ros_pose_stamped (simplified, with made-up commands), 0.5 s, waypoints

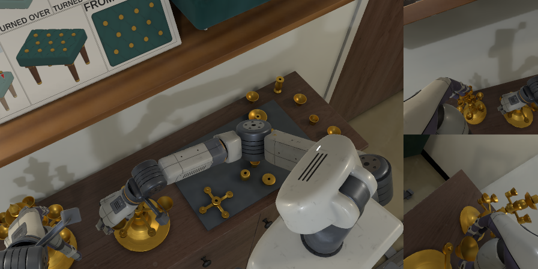R 496 209 169, 20 -4 -98, 18 98 0, 36, tips 15 20 124, 24 70 125, 7 72 125, -10 43 55, -22 42 51. L 400 361 521, 0 -34 -94, -100 0 0, 96, tips 15 12 123, 21 -106 124, 4 -106 125, -13 -107 122, -28 -104 102. Base. Camera -28 391 1351, 41 -39 -83, -68 -73 1
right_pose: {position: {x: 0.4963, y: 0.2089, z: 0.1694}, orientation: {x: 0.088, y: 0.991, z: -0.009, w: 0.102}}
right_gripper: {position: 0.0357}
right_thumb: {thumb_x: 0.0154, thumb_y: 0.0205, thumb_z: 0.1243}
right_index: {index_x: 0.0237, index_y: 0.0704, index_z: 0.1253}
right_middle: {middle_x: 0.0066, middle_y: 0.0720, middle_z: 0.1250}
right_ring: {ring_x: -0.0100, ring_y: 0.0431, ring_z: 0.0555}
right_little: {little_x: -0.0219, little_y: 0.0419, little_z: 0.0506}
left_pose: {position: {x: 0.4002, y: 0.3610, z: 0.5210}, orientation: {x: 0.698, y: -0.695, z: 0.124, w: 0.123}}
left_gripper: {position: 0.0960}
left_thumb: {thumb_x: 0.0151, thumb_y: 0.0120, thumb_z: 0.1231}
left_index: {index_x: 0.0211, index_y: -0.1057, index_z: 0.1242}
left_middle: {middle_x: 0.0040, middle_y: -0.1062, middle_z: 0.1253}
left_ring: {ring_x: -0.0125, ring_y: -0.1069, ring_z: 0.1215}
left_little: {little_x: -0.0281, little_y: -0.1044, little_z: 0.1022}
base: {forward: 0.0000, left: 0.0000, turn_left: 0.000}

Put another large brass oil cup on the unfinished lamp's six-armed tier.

right_pose: {position: {x: 0.4834, y: 0.2097, z: 0.1506}, orientation: {x: 0.089, y: 0.992, z: -0.006, w: 0.092}}
right_gripper: {position: 0.0211}
right_thumb: {thumb_x: 0.0156, thumb_y: 0.0308, thumb_z: 0.1223}
right_index: {index_x: 0.0230, index_y: 0.0660, index_z: 0.1245}
right_middle: {middle_x: 0.0065, middle_y: 0.0662, middle_z: 0.1232}
right_ring: {ring_x: -0.0102, ring_y: 0.0433, ring_z: 0.0553}
right_little: {little_x: -0.0215, little_y: 0.0419, little_z: 0.0506}
left_pose: {position: {x: 0.4002, y: 0.3611, z: 0.5210}, orientation: {x: 0.698, y: -0.695, z: 0.124, w: 0.123}}
